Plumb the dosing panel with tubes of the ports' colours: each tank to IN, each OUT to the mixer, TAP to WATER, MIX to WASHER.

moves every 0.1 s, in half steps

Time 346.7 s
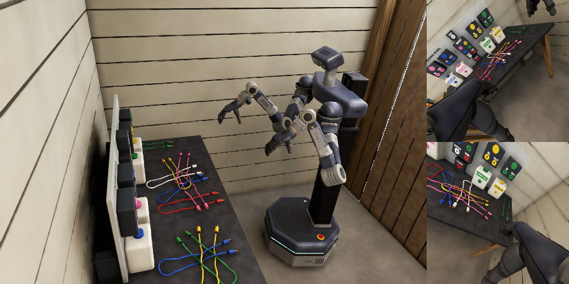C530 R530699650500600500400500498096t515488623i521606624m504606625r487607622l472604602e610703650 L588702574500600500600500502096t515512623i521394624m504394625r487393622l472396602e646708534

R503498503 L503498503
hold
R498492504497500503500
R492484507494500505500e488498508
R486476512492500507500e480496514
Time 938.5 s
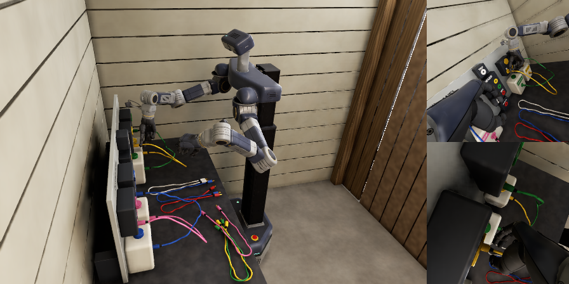C530 R415696577490568427494573568023t515528624i524566625m506566625r490540566l479540559e451668661 L477670517480594529587530462023t515472624i524434625m506434625r491460566l479461559e559679520

R507496505i500498500m500498500
R512494508t500501500
R521488519498500501500e493504519
R528484526498500504500
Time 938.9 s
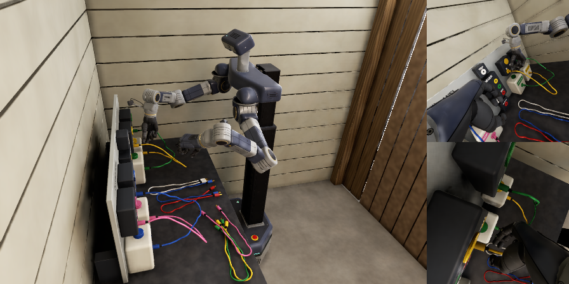C530 R417694579490568427494573568020t515529624i523564625m507564625r490540566l479540559e451669663 L477670517480594529587531462023t515472624i524434625m506434625r491460566l479461559e559679520

R528484526500502503500
R521488521
R513494512500500500500
hold
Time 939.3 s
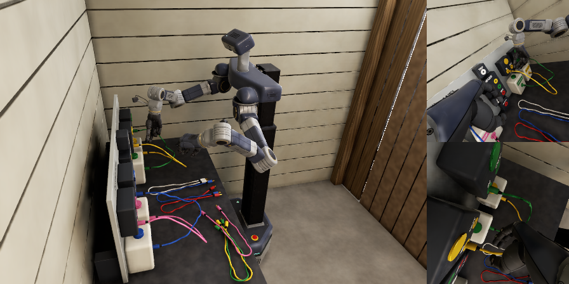C530 R421692583489567427493573568020t515529624i523564625m506564625r490540566l479540559e450671666 L477670517480594529587530462023t515472624i524434625m506434625r491460566l479461559e559679520

R501498502
hold
hold
hold
R508494506501498502500
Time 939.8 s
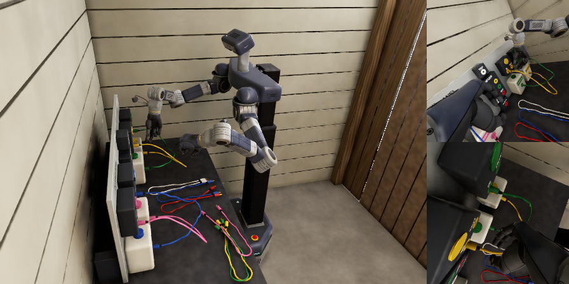C530 R421692582489567427493573568020t515529624i523564625m506564625r490540566l479540559e450671666 L477670517480594529587530462023t515472624i524434625m506434625r491460566l479461559e559679520

R515488508503496500500
R522480513506490500500
R530470517510482502500
R529464522513476502500
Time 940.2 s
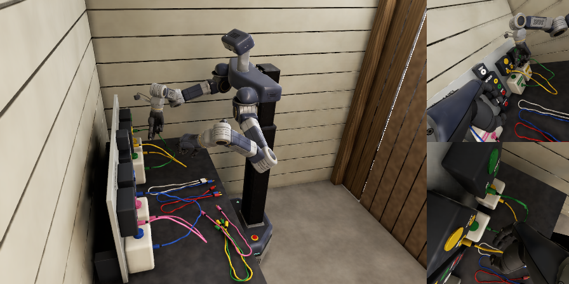C530 R426688585494571429487569571020t515529624i523564625m506564625r490540566l479540559e449669666 L477670517480594529587530462023t515472624i524434625m506434625r491460566l479461559e559679520

R524458525514470504500i500501500m500501500
R516456528515468505500e488448510
R513454531515468505500e486436517
R510452536516468507500e488434520
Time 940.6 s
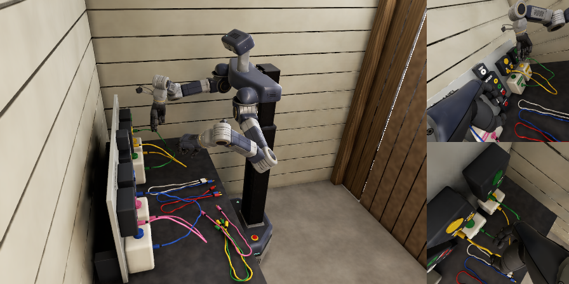C530 R430679591506578438468560573021t515529624i523565625m507565625r490540566l479540559e447659669 L477670517480594529587530462023t515472624i524434625m506434625r491460566l479461559e559679520

R507450536515468508500t500499500e492430525 Le497500500
R504450539515468508500e495426531 Le504494499
R504452541513468510500e497428534
R501454544513468510500e503428540
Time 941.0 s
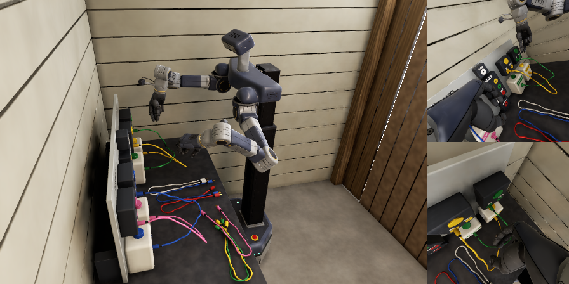C530 R431669599515585450446549568022t515528624i523565625m507565625r490540566l479540559e445643676 L477670517480594529587530462023t515472624i524434625m506434625r491460566l479461559e559678520

R498456547512468511500m500501500e506426544
R499458548513468512500e512430548
R500460550512468514500e512444545
R502462551510470512500e509466545
